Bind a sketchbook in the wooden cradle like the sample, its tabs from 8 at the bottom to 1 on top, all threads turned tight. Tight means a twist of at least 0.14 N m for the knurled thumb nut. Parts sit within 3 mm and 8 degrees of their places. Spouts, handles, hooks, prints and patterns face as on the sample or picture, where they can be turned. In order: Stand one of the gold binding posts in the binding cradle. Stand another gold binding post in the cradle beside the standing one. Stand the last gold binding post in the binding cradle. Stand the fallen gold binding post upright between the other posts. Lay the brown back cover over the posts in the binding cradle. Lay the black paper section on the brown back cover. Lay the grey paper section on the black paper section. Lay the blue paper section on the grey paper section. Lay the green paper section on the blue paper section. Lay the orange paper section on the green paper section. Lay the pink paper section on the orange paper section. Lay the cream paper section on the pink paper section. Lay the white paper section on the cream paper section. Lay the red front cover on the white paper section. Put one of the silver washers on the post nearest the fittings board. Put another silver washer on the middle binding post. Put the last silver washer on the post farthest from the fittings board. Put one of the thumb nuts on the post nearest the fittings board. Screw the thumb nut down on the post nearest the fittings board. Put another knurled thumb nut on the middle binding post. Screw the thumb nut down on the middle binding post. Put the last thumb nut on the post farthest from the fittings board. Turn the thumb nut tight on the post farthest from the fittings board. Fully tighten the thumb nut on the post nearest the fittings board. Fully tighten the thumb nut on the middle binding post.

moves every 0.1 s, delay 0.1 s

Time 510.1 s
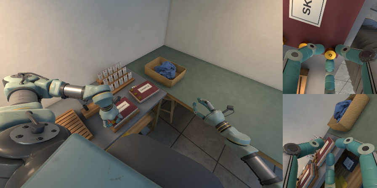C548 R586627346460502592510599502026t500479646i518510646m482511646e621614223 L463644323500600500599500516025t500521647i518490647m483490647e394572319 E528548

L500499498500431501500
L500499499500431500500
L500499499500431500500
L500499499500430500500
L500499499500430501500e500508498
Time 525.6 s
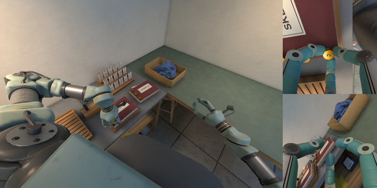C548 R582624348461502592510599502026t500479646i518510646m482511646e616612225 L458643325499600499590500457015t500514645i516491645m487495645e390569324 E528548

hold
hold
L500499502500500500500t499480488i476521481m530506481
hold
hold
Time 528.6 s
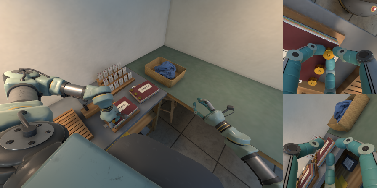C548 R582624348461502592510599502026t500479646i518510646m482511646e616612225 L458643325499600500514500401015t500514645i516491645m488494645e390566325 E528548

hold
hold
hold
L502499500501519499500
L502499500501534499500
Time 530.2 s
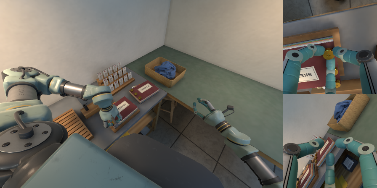C548 R582624348461502592510599502026t500479646i518510646m482511646e616612225 L458643326500600500454500411015t500514645i515490645m487495645e391565325 E528548

hold
hold
L502499499501512500500e503497504
L502499499501522500500t499480488i477523481m532504480
L502499499500521500500
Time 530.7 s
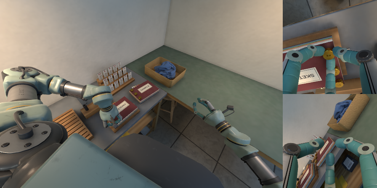C548 R582624348461502592510599502026t500479646i518510646m482511646e616612225 L458643325500600500449500414015t500514645i515489645m487494645e391564325 E528548

L502499499500513500500
hold
hold
hold
L502499499500504500500t499481489i478525481m532502481
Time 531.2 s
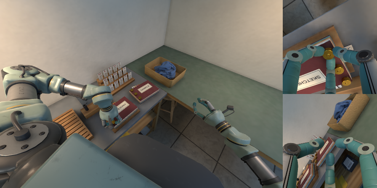C548 R582624348461502592510599502026t500479646i518510646m482511646e616612225 L458643326500600500434500425015t500514645i515489645m487495645e391563326 E528548

L502499499500507500500
hold
hold
Lt499480488i478526480m531501481
hold
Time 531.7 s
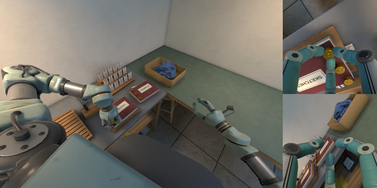C548 R582624348461502592510599502026t500479646i518510646m482511646e616612225 L458643326500600500430500428015t500514645i515489645m488495645e391563326 E528548

L503499498
hold
L503499498500503500500t499480488i479527480
L502499498500506500500t499480488i479528480m532500481
L502499498500507500500t499480488
Lt499480488
Lt499480489
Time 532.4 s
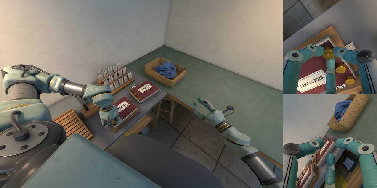C548 R582624348461502592510599502026t500479646i518510646m482511646e616612225 L458643326500600500427500432015t500514645i515489645m488495645e391563326 E528548

Lt499480489i479529480
Lt499480488m532499481
Lt499480488
Lt499485491i481522484m525502486
Lt500495498i494507497m508501497
Lt500501500i501500500m499500500
Lt500502500i502499500m499498500
L502499498t500503500i504499500m499497500
Lt500504500i505499500m498496500
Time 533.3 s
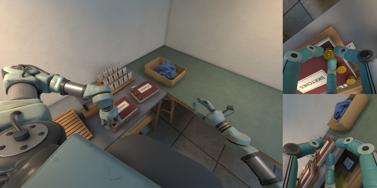C548 R582624348461502592510599502026t500479646i518510646m482511646e616612225 L458643326500600500426499433020t500517645i516487645m484496645e391563326 E528548

Lm499496500
Lm499496500
Lm500497500
hold
hold
L500498499m500501500
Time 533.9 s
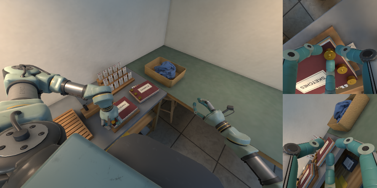C548 R586627346460502592510599502026t500479646i518510646m482511646e621614223 L463645323500600500426500433026t500520645i519486645m483491645e396566323 E528548

L500496499
L500492499
L500489499t500502501i500501501m498498501
L499487499t500503501m497497501
L499488500501498500500t500503501i501501501
L496489503501494500500m497497501
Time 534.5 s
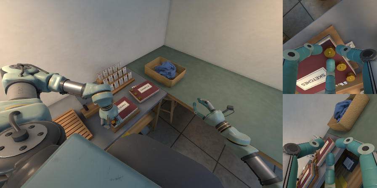C548 R586627346460502592510599502026t500479646i518510646m482511646e621614223 L463643323500600500426500433028t500522646i520487646m482491646e395565323 E528548

L493490506500489500500
L490492510500484500500t500501500
L487495512500480500500
L486497513500477500500
L485498513500476500500
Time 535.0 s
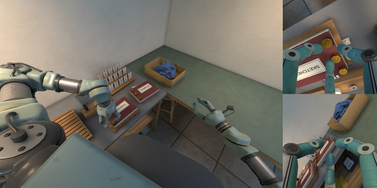C548 R586627346460502592510599502026t500479646i518510646m482511646e621614223 L459639326500600500441500419032t500524646i520487646m479488647e391562319 E528548

L486499513500477500500
L486499513500477500500
L486498513501477500500
L485498513501476500500
L485498513501476500500
